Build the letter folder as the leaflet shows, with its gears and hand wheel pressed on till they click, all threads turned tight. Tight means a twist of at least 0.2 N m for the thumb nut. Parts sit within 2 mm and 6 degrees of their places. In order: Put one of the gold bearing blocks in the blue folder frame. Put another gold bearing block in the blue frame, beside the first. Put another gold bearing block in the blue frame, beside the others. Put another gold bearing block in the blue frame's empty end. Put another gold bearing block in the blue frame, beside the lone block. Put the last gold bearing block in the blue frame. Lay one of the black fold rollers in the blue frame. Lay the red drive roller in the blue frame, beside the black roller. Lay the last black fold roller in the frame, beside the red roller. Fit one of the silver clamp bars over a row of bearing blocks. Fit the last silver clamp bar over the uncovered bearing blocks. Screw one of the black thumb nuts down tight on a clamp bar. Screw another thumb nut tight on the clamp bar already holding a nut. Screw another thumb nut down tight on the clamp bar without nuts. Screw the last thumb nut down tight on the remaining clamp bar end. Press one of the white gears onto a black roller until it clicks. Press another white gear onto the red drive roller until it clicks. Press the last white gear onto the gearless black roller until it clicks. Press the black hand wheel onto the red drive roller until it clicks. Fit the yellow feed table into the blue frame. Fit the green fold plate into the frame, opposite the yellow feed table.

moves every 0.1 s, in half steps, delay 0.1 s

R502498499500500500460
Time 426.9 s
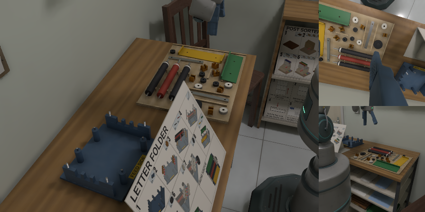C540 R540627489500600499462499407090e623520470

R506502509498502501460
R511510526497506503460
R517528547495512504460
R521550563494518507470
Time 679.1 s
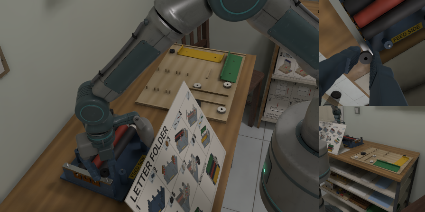C540 R459675384501600500595499531025e531549390

R503498503
hold
hold
R504504501505500491500
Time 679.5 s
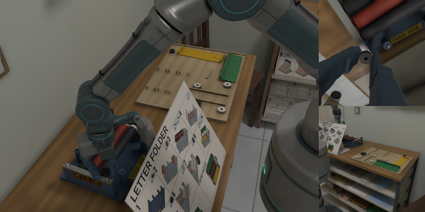C540 R459675385501600500595499531025e531549390

R504510499509500484500
R503516499509500486500
R502516499
R506516502
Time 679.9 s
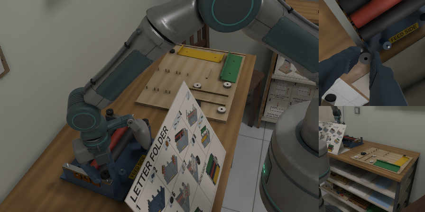C540 R459678384510599505595489530025e527554388

R506514502
hold
R502508501
hold
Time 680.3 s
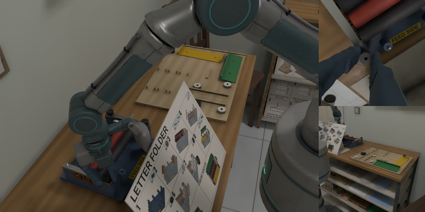C540 R459680385509599505595490530025e526555388

hold
R502500501500500500512
hold
hold
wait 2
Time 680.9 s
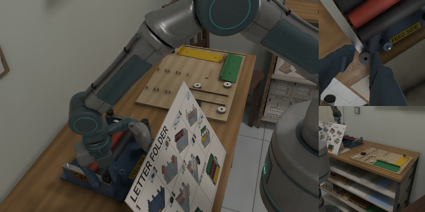C540 R459680385510599505595489530037e526555388

hold
R502496492496500505500
R504496480491498516500
R504494472490498520500
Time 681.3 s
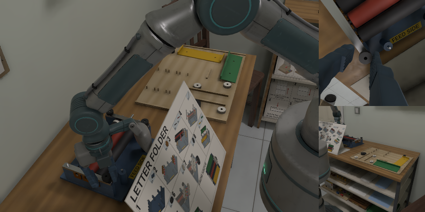C540 R459680384508600503595492530037e526555388

R503494471
R495494477
R487494481
R477494488
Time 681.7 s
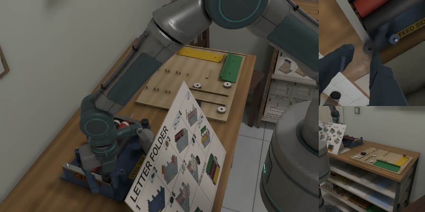C540 R460680379501600500595499531037e529551387

R468494496
R461494508
R462494519501500503500
R465494535
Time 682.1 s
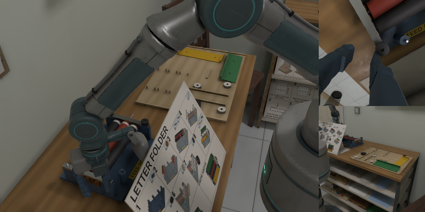C540 R452680378501600500595499531037e526555386

R482494541
R497494541
R510494545
R526494542
